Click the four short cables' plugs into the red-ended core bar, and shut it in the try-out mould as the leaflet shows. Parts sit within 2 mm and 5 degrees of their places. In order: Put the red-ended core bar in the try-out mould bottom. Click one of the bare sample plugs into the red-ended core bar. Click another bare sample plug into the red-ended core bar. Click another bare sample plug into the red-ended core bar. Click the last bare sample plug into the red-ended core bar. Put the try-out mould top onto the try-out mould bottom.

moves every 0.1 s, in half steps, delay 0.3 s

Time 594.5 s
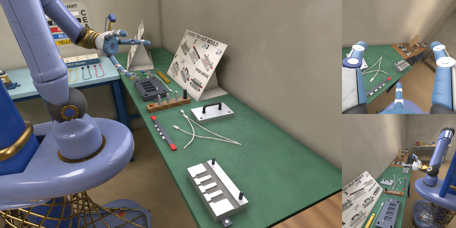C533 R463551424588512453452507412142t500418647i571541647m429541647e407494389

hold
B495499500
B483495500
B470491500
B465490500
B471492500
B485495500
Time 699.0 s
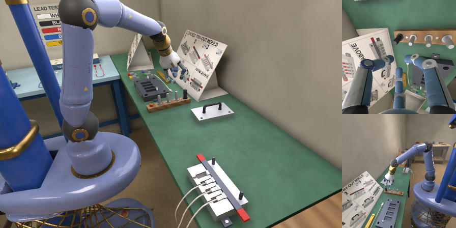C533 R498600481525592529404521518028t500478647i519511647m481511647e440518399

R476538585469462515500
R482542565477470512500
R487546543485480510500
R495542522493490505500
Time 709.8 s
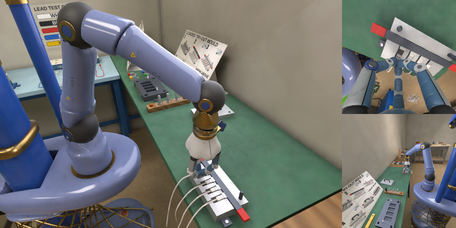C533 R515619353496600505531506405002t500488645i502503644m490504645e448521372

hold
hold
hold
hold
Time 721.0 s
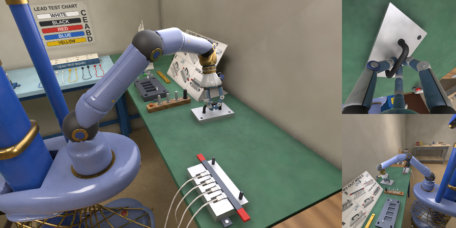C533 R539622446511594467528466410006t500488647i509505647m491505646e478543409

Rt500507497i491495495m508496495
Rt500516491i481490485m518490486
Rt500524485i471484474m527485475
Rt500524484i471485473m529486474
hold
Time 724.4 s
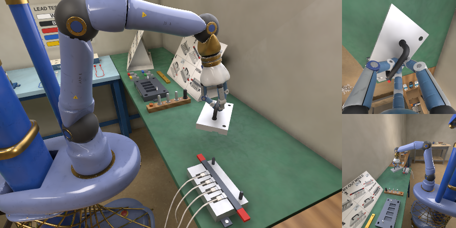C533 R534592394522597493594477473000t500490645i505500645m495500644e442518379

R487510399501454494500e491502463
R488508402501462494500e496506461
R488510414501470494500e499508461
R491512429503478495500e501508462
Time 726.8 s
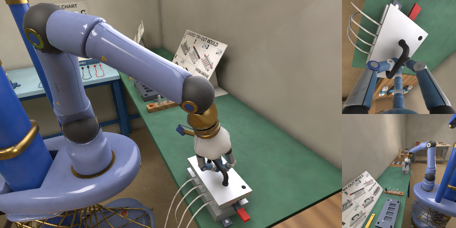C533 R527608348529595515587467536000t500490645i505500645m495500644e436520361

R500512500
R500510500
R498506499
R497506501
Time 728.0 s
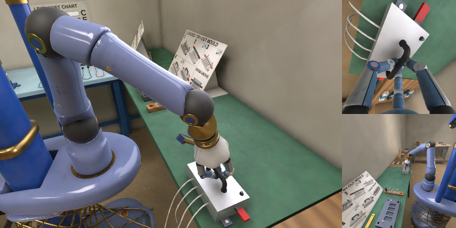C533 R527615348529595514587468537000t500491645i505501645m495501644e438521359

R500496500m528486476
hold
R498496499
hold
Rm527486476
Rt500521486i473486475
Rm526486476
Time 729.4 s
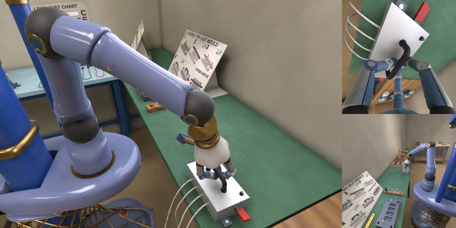C533 R527615348529595514587468537009t500485644i510504643m489504643e438521359

Ri500501500m501501500
Ri499500500
Ri499500500
Ri499500500m501500500
Rt500501500i499500500m501500500
Ri499500500
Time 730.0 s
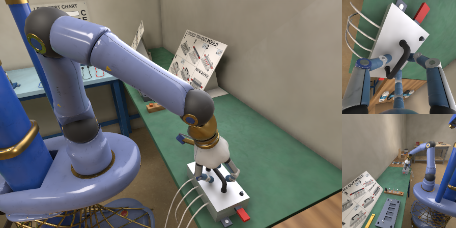C533 R527615348529595514587468537037t500474646i524512646m477513646e438521359

Ri499500500m501500500
R498498499i498500500m501500500
R498494499i499500500
R494482499
R490468497
R488454493
R488444493
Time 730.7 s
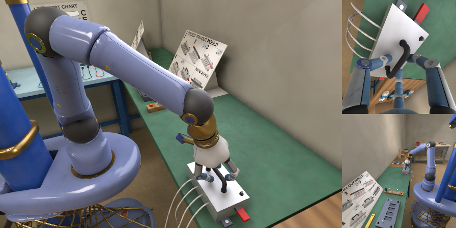C533 R526614347529595514587468537036t500474646i522512646m477513646e438521359

R490434494
R495424497
R497424498
R498430499
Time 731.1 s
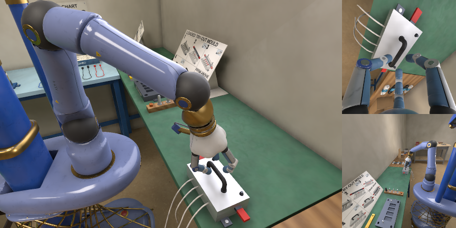C533 R524601346529595514587468537035t500474646i522512646m478513646e433518366

R500444500
R502462501
R502480501
hold
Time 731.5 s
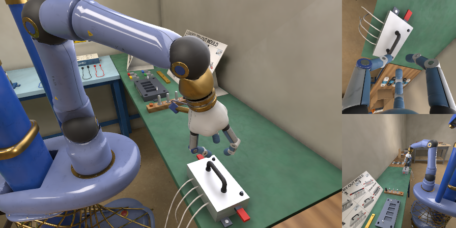C533 R523588346529595514587468537035t500474646i522512646m478513646e432517370

hold
hold
hold
hold
R501504498
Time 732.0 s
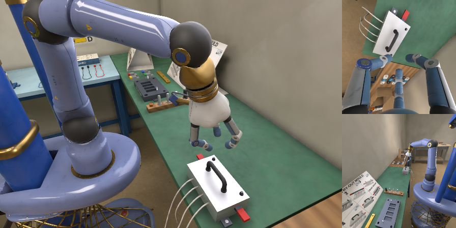C533 R523584346529595514587468537035t500474646i522512646m478513646e432517370

hold
hold
hold
hold
hold
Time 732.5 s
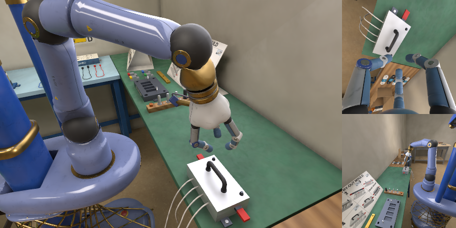C533 R524585346529595514587468537035t500474646i522512646m478513646e432517370

hold
hold
hold
hold
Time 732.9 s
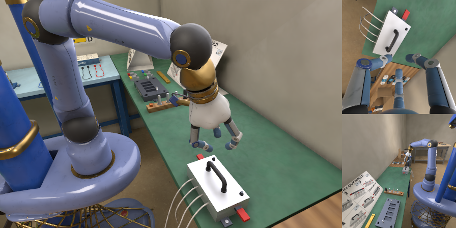C533 R524585346529595514587468537035t500474646i522512646m478513646e432517370

hold
hold
hold
hold
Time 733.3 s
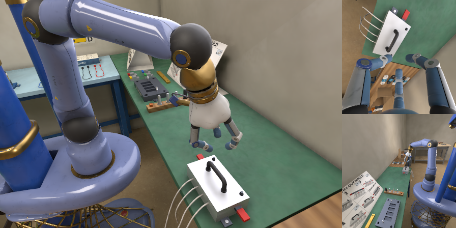C533 R524585346529595514587468537035t500474646i522512646m478513646e432517370

done
